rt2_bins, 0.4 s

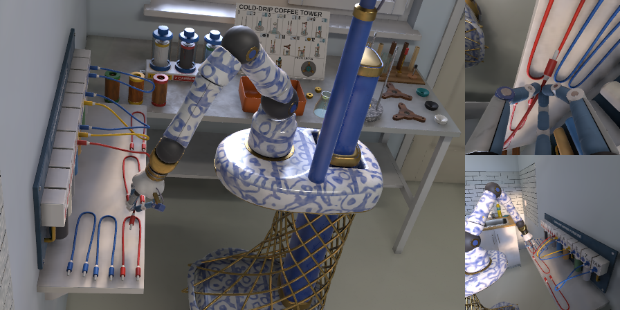R 473 202 60, 33 -13 -94, 93 -13 34, 1, tips 0 -12 145, 6 4 143, -4 5 142. Base. Camera 508 1518 1253, -17 -79 -59, -98 11 14

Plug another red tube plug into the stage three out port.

0 116 132 163 153 131 53 251 128 129 127 128 128 128 128 128 128 128 128 128
